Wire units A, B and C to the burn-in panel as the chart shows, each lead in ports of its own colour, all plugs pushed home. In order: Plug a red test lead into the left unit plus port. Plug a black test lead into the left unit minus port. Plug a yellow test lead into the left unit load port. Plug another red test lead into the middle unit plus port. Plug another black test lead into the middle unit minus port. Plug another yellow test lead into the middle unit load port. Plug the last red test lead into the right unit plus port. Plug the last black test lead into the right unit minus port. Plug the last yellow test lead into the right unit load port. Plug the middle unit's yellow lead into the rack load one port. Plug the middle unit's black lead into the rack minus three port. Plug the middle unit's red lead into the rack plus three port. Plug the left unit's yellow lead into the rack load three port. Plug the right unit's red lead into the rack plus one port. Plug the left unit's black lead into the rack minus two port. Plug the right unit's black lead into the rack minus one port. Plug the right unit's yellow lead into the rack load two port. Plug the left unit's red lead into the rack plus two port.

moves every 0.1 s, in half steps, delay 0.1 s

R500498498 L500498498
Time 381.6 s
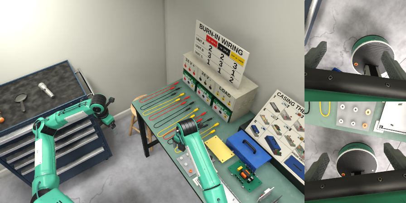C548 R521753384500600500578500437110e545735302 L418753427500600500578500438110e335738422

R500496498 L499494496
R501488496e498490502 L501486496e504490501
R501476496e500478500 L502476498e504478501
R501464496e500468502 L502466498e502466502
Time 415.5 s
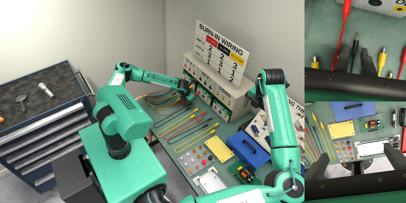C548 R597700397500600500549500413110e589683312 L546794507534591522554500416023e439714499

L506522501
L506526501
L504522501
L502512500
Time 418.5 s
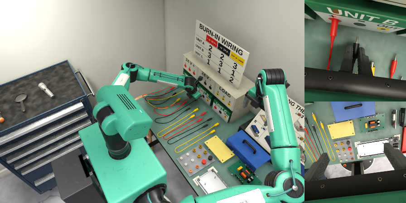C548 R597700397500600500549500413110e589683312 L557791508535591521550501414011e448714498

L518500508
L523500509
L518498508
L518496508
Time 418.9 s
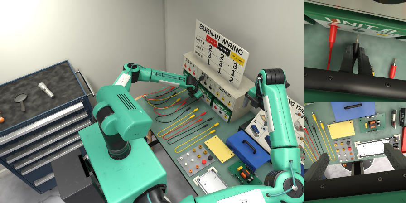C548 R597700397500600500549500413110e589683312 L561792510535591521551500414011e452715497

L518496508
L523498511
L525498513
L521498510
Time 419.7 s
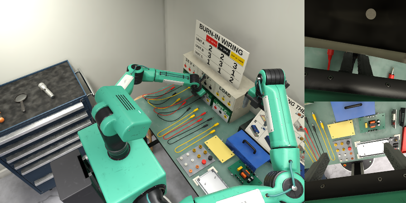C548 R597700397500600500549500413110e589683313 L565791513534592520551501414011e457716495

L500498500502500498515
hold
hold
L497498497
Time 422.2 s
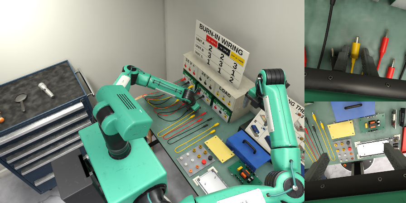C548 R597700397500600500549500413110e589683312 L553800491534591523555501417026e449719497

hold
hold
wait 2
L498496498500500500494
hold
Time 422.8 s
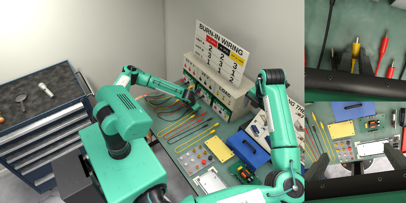C548 R597700397500600500549500413110e589683312 L553800491533591523555500417013e449719497

L500498498
hold
L502486498
L502466502
L515456511500502500500
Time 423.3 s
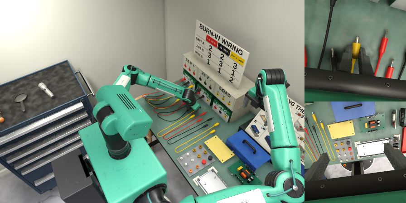C548 R597700397500600500549500413110e589683312 L553797491534591523555500417013e448718497

L536462523500506500500
L549474530500508500500
L549488530500506500500
L535496521502504500500
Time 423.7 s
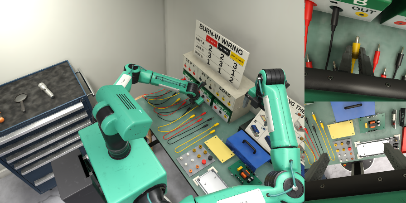C548 R597701397500600500549500413110e589683312 L562792497534592521552500414013e454716496

L514496509
hold
L498496498
hold
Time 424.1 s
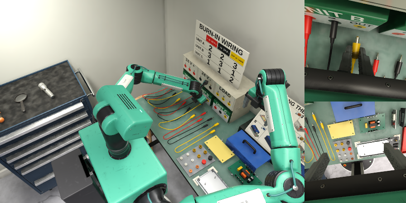C548 R597700397500600500549500413110e589683312 L564791499535591521551501414013e455716496

hold
L509500502e518496496
L518500508
L523496509
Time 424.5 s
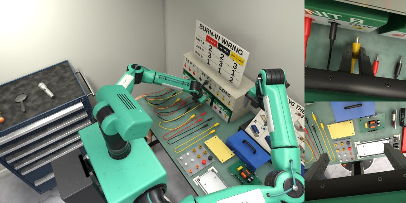C548 R597700397500600500549500413110e589683312 L566792500535591521551501414013e458716495

L518496508
L514498507
L512498508
L516498509
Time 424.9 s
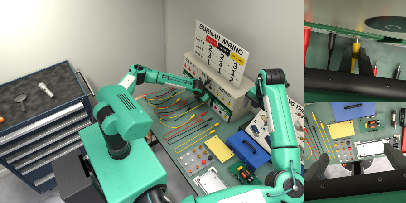C548 R597700397500600500549500413110e589683312 L569792502534592521551501414013e461716494

L521498510
L518498508
hold
hold
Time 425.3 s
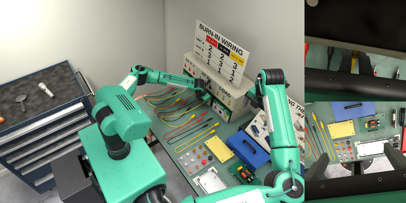C548 R597700397500600500549500413110e589683313 L571792503534592521551501414013e463717493

hold
L504498501
L500498500502500498515
L500498498500500498509
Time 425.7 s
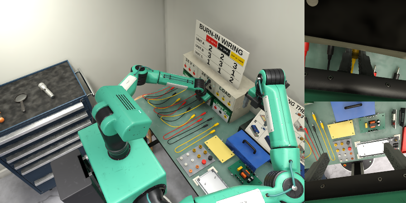C548 R597701397500600500549500413110e589683313 L571792503534592521551501414026e463717494

hold
hold
L495492497
L486478491
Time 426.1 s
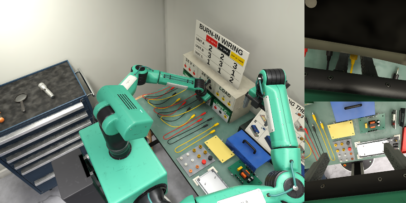C548 R597700397500600500549500413110e589683312 L571791502534592520551500414022e462717494

L479464478
L479468449
L482484424e498492502
L483504414500502500500
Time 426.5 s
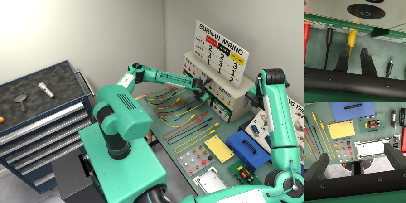C548 R597700397500600500549500413110e589683312 L567786493535592521551500414022e458714496

L485518421
L482532447
L484536473
L488526490
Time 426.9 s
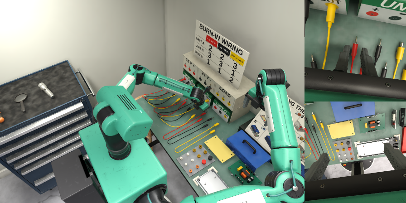C548 R597700397500600500549500413110e589683312 L564792482535592521550500414022e458717495

L495508495
hold
hold
L502512500
L504524501
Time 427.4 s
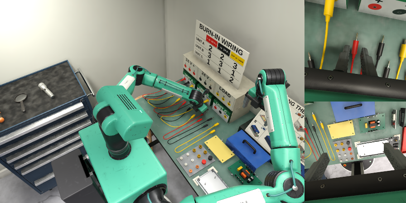C548 R597700397500600500549500413110e589683312 L563794482535592520550500414022e458718495

L504528501
L504522501
L502512500
hold
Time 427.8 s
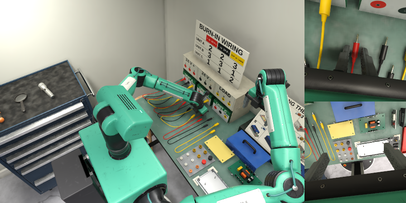C548 R597700397500600500549500413110e589683312 L564800482535592520550500413022e460721494

hold
L500498498500498500484
L500498498
hold
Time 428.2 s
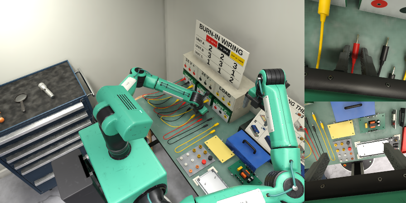C548 R597700397500600500549500413110e589683312 L564800482535592520551500414011e460721493

hold
L498498498502500500496
hold
hold
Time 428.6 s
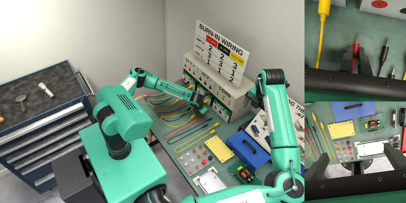C548 R597700397500600500549500413110e589683312 L564800482535591521551501414011e460721494

hold
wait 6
L498480498
L502462498e503480503
L517454494e516480499
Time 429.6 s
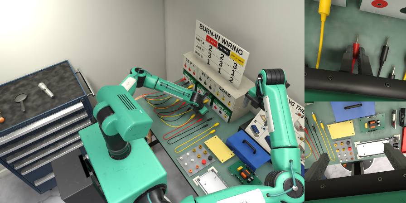C548 R597701397500600500549500413110e589683312 L564798482535591521551501414011e459719494

L533460491e531488491
L539478492e538494488
L536490496
L520496498
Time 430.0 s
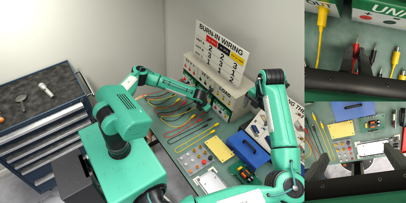C548 R597701397500600500549500413110e589683312 L571792481534591521551501414011e466717492

hold
L498498498500502498500
hold
L500498498500500500500
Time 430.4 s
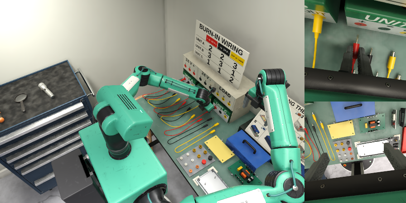C548 R597700397500600500549500413110e589683312 L572791481535591521550500414011e466717492

hold
L502498498
L509498502
L518498508
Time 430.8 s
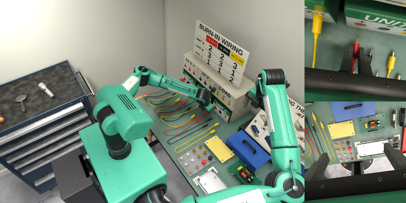C548 R597700397500600500549500413110e589683312 L573792481535591521551500414011e467717492

L521498510
L518498508
L518496508
L519496510
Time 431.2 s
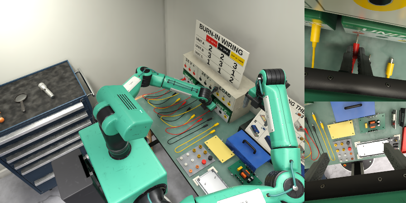C548 R597701397500600500549500413110e589683312 L577792484535591521551500414011e470718490

L523496511
L525496513
L519496510
hold
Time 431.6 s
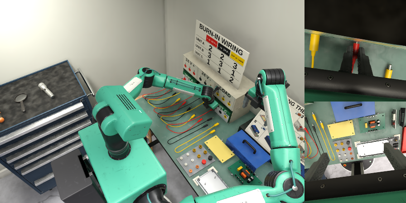C548 R597700397500600500549500413110e589683313 L581791486534592520551500414011e473718489

hold
hold
L505498503
L500498500501500496514
L500498500501500496512
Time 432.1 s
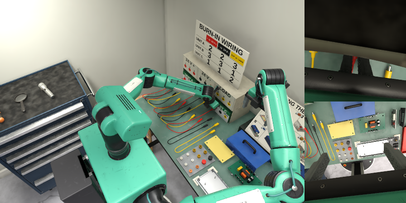C548 R597700397500600500549500413110e589683313 L581791486534592520551500414021e473718489

hold
L497496497502500500500
L495492495
L488480490
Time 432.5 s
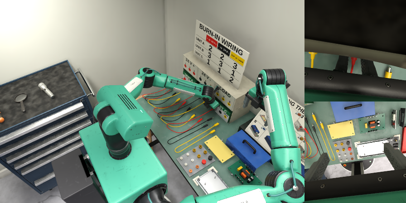C548 R597700397500600500549500413110e589683312 L581791486535591521551500414023e473718489

L478470482500502500500e488480511
L471472459500510500500e482484512
L468484439500518500500e480492511
L467506431500520500500
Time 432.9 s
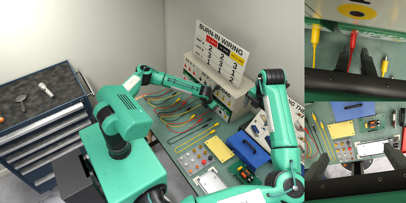C548 R597700397500600500549500413110e589683312 L576787478536591518545500411023e468715492

L469520441500516500500
L475534460498510500500
L484532481
L488522492
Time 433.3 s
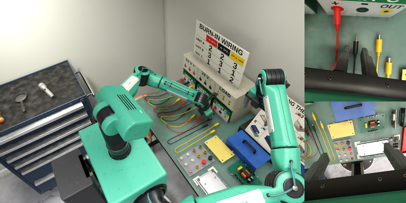C548 R597700397500600500549500413110e589683312 L571793470538591515537500407023e466718492

hold
hold
hold
hold
L504500499502494500500
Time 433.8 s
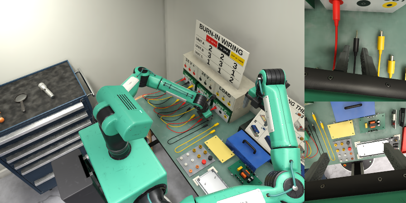C548 R597700397500600500549500413110e589683312 L570794469538591515538500407023e465719492

L508504500502488500500
L510512498500488500500
L508518500500490500500
L506524501
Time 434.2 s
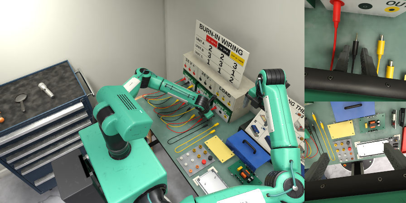C548 R597700397500600500549500413110e589683312 L572796470536591518545500411023e468721490

L504524501
L502514500
hold
L498498500500500500484
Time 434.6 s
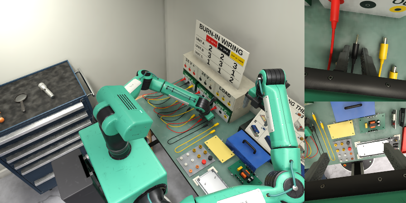C548 R597700397500600500549500413110e589683312 L573800470536591519545500411023e469723489

hold
hold
L500498498
hold
L500498498500500500496
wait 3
